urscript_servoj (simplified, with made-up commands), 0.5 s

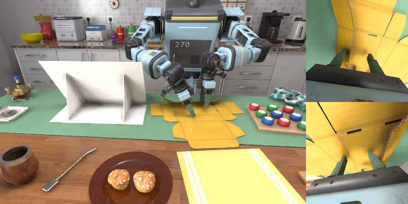R joints 100 19 -88 66 98 -63 -55, 582 -30 18, -4 44 -90, -99 -12 -1, 63. L joints 99 15 -85 83 71 -87 -17, 529 41 37, 3 0 -100, 99 11 3, 65. Torso joints 400. Base. Camera 1360 -155 442, -89 -6 -44, -7 100 0
right: servoj([1.7379, 0.3234, -1.5399, 1.1572, 1.7036, -1.0983, -0.9668])
right: rq_move(108)
left: servoj([1.7320, 0.2671, -1.4803, 1.4403, 1.2425, -1.5228, -0.2924])
left: rq_move(104)
set_torso([0.400])
set_base([0.000, 0.000, 0.0000])

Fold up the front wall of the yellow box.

right: servoj([1.7196, 0.3197, -1.5554, 1.1573, 1.6859, -1.0799, -0.9639])
right: rq_move(106)
left: servoj([1.7105, 0.2665, -1.5087, 1.4334, 1.1753, -1.4722, -0.2755])
left: rq_move(106)
set_torso([0.398])
set_base([0.000, 0.000, -0.0001])
